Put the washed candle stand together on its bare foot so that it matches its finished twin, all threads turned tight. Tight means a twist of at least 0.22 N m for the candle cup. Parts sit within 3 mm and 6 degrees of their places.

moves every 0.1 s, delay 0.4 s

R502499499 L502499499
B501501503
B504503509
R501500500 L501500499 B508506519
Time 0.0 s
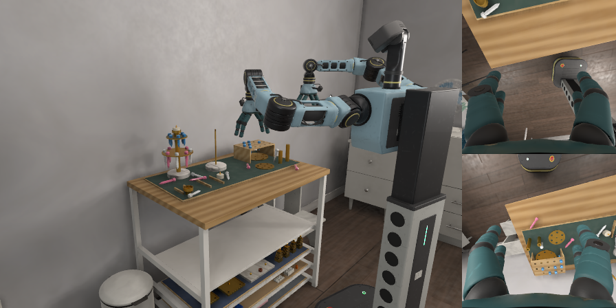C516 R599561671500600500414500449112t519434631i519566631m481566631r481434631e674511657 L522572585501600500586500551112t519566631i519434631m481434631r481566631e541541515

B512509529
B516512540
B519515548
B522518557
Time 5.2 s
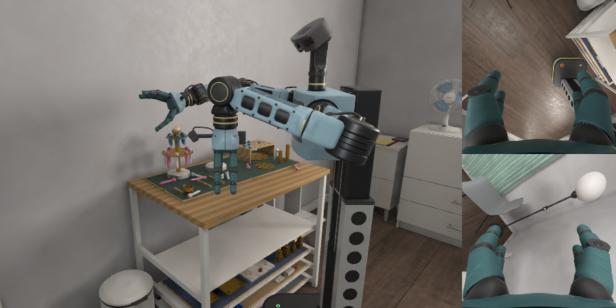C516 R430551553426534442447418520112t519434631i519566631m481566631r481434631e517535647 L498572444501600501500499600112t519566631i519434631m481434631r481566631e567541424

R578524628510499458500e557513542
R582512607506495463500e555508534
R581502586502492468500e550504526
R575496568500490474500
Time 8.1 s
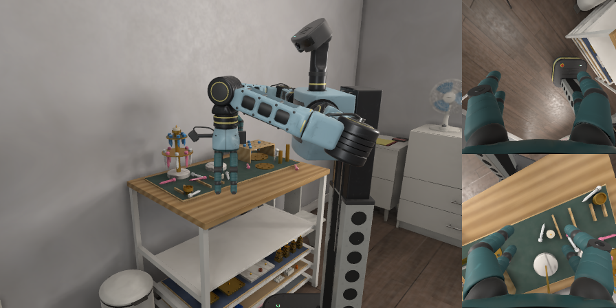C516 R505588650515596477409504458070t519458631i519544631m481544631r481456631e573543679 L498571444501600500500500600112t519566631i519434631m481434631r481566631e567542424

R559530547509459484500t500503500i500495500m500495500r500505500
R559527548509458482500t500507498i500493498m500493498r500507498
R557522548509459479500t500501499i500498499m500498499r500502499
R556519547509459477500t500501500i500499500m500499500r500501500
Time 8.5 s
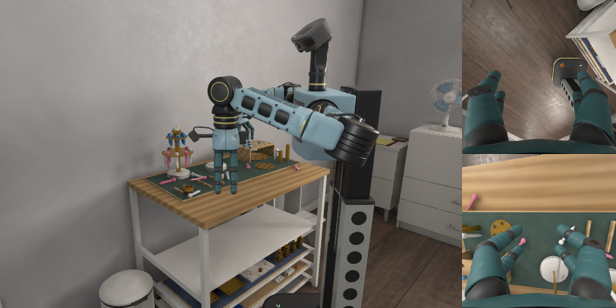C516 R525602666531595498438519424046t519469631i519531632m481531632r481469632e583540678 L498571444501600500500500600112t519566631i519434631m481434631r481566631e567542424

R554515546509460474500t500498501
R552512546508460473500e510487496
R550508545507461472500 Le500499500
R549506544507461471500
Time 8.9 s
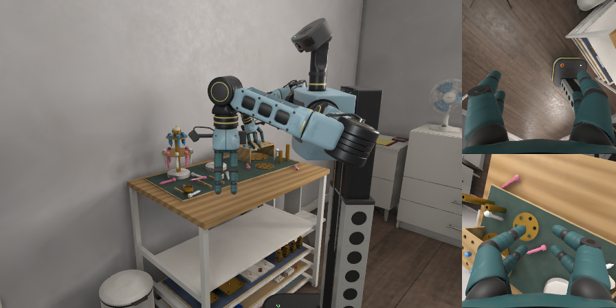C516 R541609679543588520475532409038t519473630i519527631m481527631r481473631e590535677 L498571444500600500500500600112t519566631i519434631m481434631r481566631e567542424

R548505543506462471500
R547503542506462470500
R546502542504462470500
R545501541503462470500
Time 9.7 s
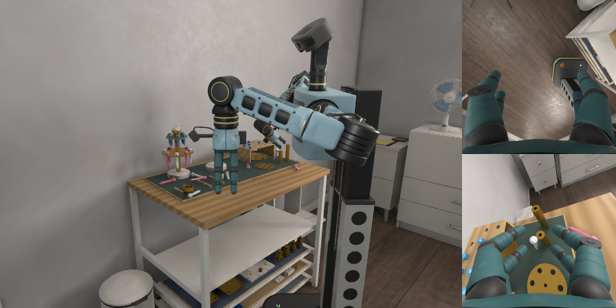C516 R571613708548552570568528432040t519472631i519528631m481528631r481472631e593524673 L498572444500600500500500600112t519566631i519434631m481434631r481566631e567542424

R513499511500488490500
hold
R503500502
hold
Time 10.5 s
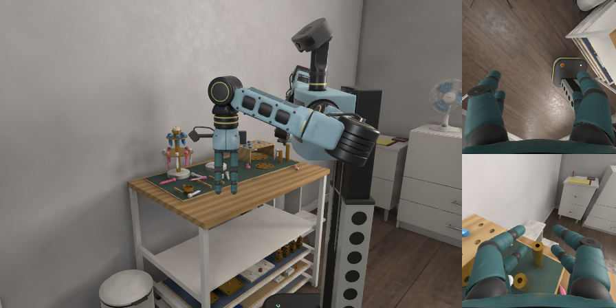C516 R585613721530537588594500467040t519472631i519528631m481528631r481472631e590519672 L498571444500600500500500600112t519566631i519434631m481434631r481566631e567542424

R500500500
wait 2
R500504502
R501509505
R501514508
R502518510
R502517510
R503515509
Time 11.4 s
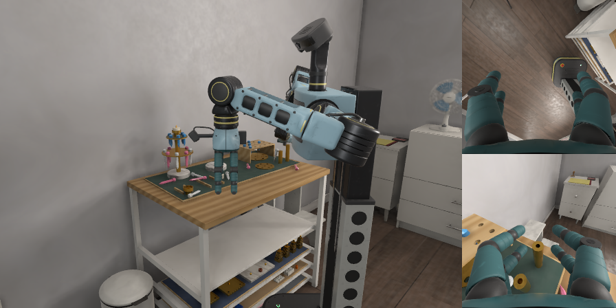C516 R585614722530537588594500467040t519472631i519528631m481528631r481472631e589520673 L498572444500600500500500600112t519566631i519434631m481434631r481566631e567542424

hold
R502505503
hold
Rt500506500i500494500m500494500r500506500
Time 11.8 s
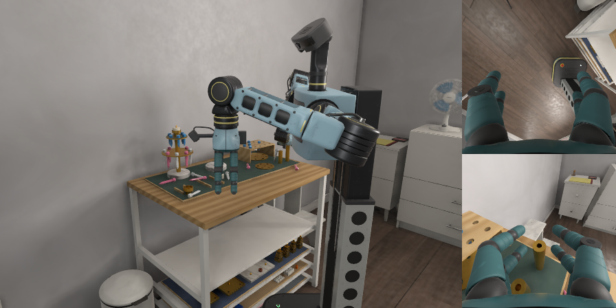C516 R585619725531537588594500467040t519472631i519528631m481528631r481472631e587525675 L498571444500600500500500600112t519566631i519434631m481434631r481566631e567542424

Rt500512500i500488500m500488500r500513500
Rt500512500i500488500m500487500
Rt500504498i500493498m500493498r500507498
Rt500512495i500482493m500482493r500518493
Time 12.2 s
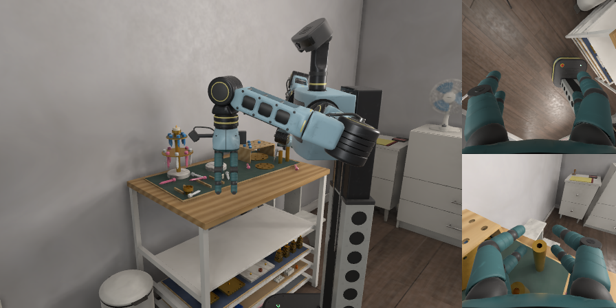C516 R585620726530537588594500467035t519474631i519526631m481526631r481474631e586526675 L498571444500600500500500600112t519566631i519434631m481434631r481566631e567542424

Rt500517492i500474487m500473486r500527486
Rt500519491i500472484m500468483r500531483
Rt500512494i500481489r500531483
Rt500505498i500492496m500476489r500523489
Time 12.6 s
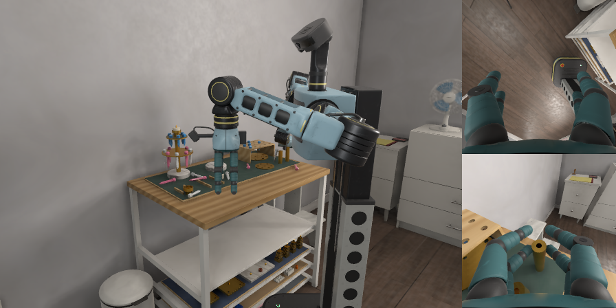C516 R585620726530537588594500467015t519484630i519514630m481517631r481483631e586526675 L498571444500600500500500600112t519566631i519434631m481434631r481566631e567542424

Rt500498502i500501501m500486495r500514495
Rt500491504i500511504m500496499r500504499
Ri500511504m500496499r500503499
Rt500496501i500506502m500492498r500507498
Rt500505498i500494497m500484494r500515494
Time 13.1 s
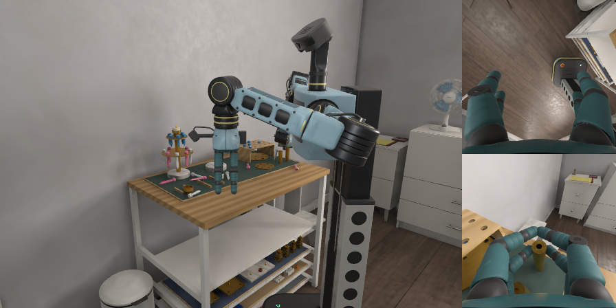C516 R585620726530537588594500467000t519491628i519504626m481517631r481484630e586526675 L498571444500600500500500600112t519566631i519434631m481434631r481566631e567542424

Rt500512495i500483492m500476489r500524490
Rt500513494i500481490m500474487r500526487
Rt500508496i500488494m500475488r500525488
Rt500501500i500499500m500484493r500516494
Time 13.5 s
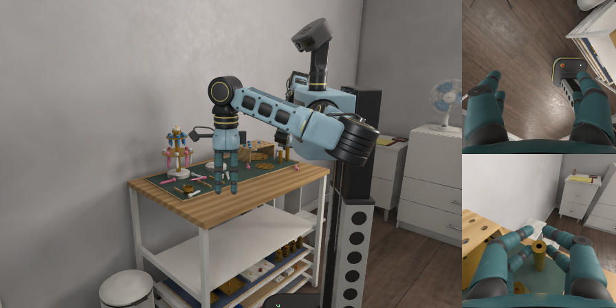C516 R585620726530537588594500467009t519486629i519511628m481517631r481483631e586526675 L498571444500600500500500600112t519566631i519434631m481434631r481566631e567542424

Rt500493503i500509504m500494498r500506498
R501498499t500492503i500511504m500496499r500503499
R501491499r500504499e506495497
R500482500t500501500i500499500m500489497r500510497e511486493
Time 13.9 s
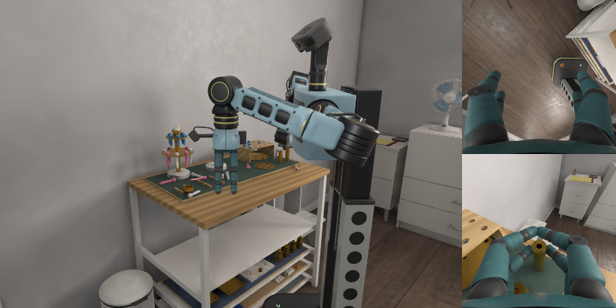C516 R585620726530537588594500467000t519492627i519503625m481517631r481484630e586526675 L498571444500600500500500600112t519566631i519434631m481434631r481566631e567542424

R498470500t500508496i500489495m500481492r500518492e515476488
R494461501500498500500t500514494i500480490m500473487r500526487e516469484
R477458502500492500500t500511495i500484492m500475488r500525488e514468483
R457460504499486499500t500505498i500492496m500477489r500523490e510472484
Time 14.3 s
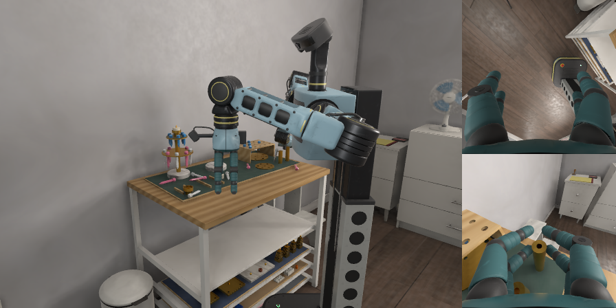C516 R585618726530537588594500467012t519485630i519513629m481517631r481483631e588524674 L498571444501600500500500600112t519566631i519434631m481434631r481566631e567542424

R437464505498479499500t500499501i500501501m500485494r500514495e505477487
R425467504497475498500t500492503i500510504m500495498r500504499e503481489
R419469500496472499500t500492503i500511504m500496499r500504499e502482489
R417470496496470499500t500496502i500506503m500493498r500507498e502485490
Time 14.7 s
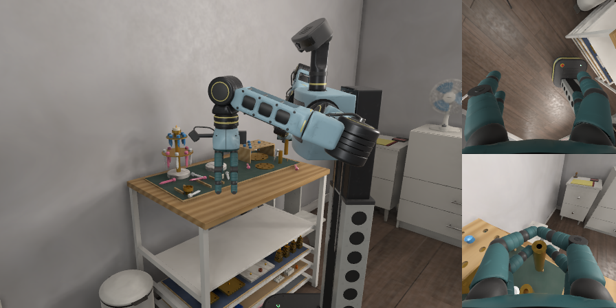C516 R580607726525538589596500473000t519492627i519503625m481517631r481484630e592515670 L498571444500600500500500600112t519566631i519434631m481434631r481566631e567542424

R416470491497468500500t500504499i500495498m500486495r500514495e501487491
R416469487498467501500t500511495i500484493m500477490r500522490e501489492
R417469483499467502500t500511495i500483492m500476489r500523489e501491494
R418468480500467502500t500506497i500490495m500478490r500521490e501494495
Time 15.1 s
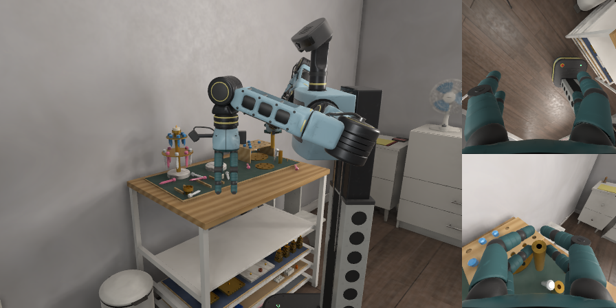C516 R555597727502541591600497499011t519485630i519512629m481518631r481483631e593509666 L498572444501600500500500600112t519566631i519434631m481434631r481566631e567542424

R419468476501466502500t500501500i500499499m500484493r500516493
R421466472502465503500t500494502i500509503m500494497r500505498
R424464468503464503500t500492503i500511504m500496498r500503499
R427461464503463503500t500494502r500504499e504499498
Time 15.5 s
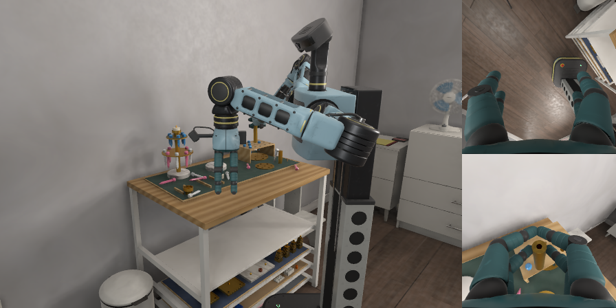C516 R529588723472543586595498532000t519492627i519503626m481517631r481484631e593506664 L498571444500600500500500600112t519566631i519434631m481434631r481566631e567542424

R432459459503463503500t500501500i500499500m500489497r500511497
R437458455503463503500t500509496i500487494m500480492r500519492
R444460452502465503500t500515494i500478489m500472487r500527487
R452463453500468502500t500511495i500483491m500474487r500526487
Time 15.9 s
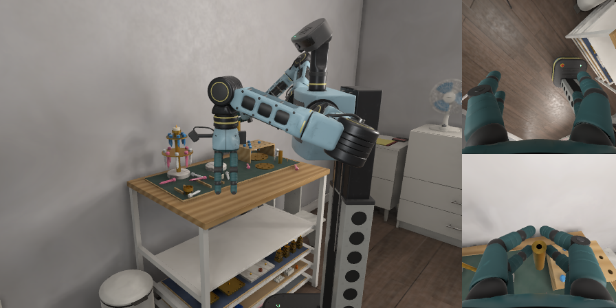C516 R504577713442540571577499564011t519485630i519512629m481518631r481483631e592505663 L498572444500600500500500600112t519566631i519434631m481434631r481566631e567542424

R463471460499474501500t500504499i500494497m500479491r500521491
R474479469499481501500t500497502i500504502m500489496r500512496
R486487480499488501500t500492503i500511504m500496499r500504499
Rm500496499
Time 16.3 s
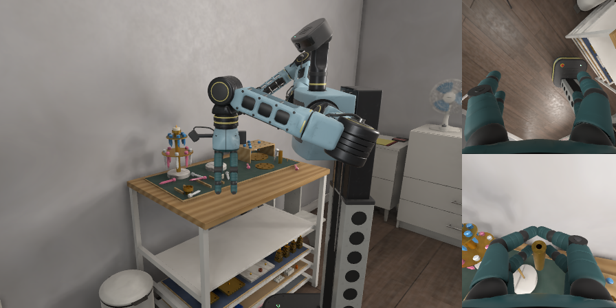C516 R485565699419537546549498587000t519492627i519503625m481516631r481484631e593504663 L498572444500600500500500600112t519566631i519434631m481434631r481566631e567542424

Rt500496501i500505502m500493498r500507498
R500499499t500504498i500495498m500487495r500513495
Rt500510496i500486494m500480491r500520491
Rt500511495i500484492m500477489r500523489
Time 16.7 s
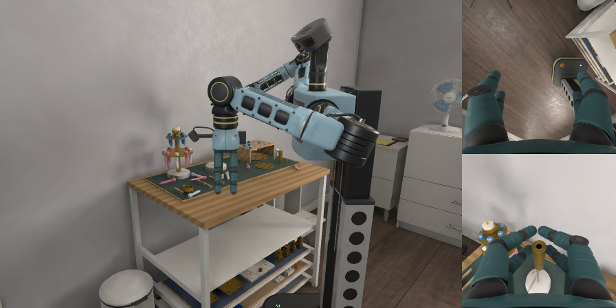C516 R478560691413537532534499594008t519486630i519510628m481517631r481483631e593504662 L498572444501600500500500600112t519566631i519434631m481434631r481566631e567542424

Rt500508497i500488495r500522490
Rt500501500i500498499m500483493r500517493
R503502500t500494503i500508504m500493498r500507498
R505507499t500492503i500511504m500496499r500504499
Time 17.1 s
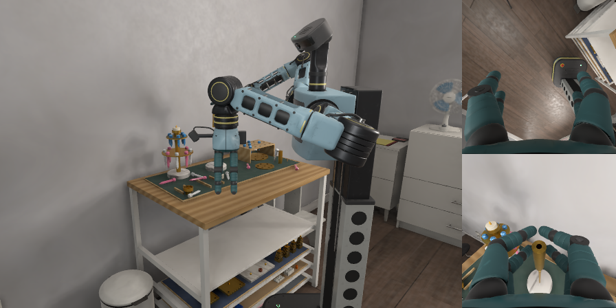C516 R477560691412537531533500594000t519492627i519504626m481516631r481484631e593504663 L498572444501600500500500600112t519566631i519434631m481434631r481566631e567542424

R505510499t500494502i500509503
R504512499t500501499i500499499m500489496r500511496
R502510500t500508497i500489495m500483493r500517493
Rt500511495i500484492m500478490r500522490
Ri500487494m500478490r500522490
